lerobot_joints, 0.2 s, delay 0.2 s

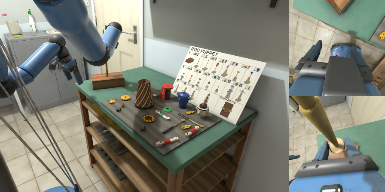R joints -29 43 62 28 -70 138, 655 210 210, 26 65 -72, 93 -36 1, 53. L joints 4 -7 126 3 -105 -9, 424 232 107, 25 -3 -97, -9 -100 0, 94. Torso joints 673. Base. Camera -197 -653 520, 74 50 -45, 56 -83 0
{"right_j1.pos": -28.5, "right_j2.pos": 42.5, "right_j3.pos": 62.3, "right_j4.pos": 28.4, "right_j5.pos": -70.4, "right_j6.pos": 138.2, "right_grip.pos": 57, "left_j1.pos": 4.4, "left_j2.pos": -6.7, "left_j3.pos": 125.7, "left_j4.pos": 2.7, "left_j5.pos": -104.8, "left_j6.pos": -8.7, "left_grip.pos": 100, "t1.pos": 672.8, "forward.pos": 0.0, "left.pos": 0.0, "turn_left.pos": 0.0}

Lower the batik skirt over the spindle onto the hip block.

{"right_j1.pos": -28.4, "right_j2.pos": 42.3, "right_j3.pos": 63.6, "right_j4.pos": 28.2, "right_j5.pos": -71.4, "right_j6.pos": 138.7, "right_grip.pos": 65, "left_j1.pos": 4.4, "left_j2.pos": -6.7, "left_j3.pos": 125.7, "left_j4.pos": 2.7, "left_j5.pos": -104.8, "left_j6.pos": -8.7, "left_grip.pos": 100, "t1.pos": 672.8, "forward.pos": 0.0, "left.pos": 0.1, "turn_left.pos": 0.0}
